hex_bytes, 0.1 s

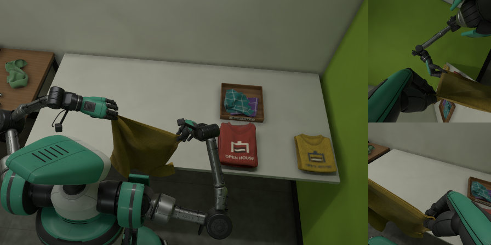R 4 1138 710, -49 86 -11, 3 15 99, 0, tips 15 43 124, 22 53 127, 2 48 125, -13 47 122, -28 49 109. L -249 1013 728, 48 79 38, -85 32 42, 0, tips 18 -45 125, 22 -57 127, 5 -46 125, -13 -47 121, -27 -49 109. Base. Camera 2262, 2 82 57, 100 -2 0

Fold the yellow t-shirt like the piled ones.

8558378307E37D47E5FFF80080080080080080080080080080080080080080080082F88580A7D78307CAFF5800800800800800800800800800800800800800800800800800800
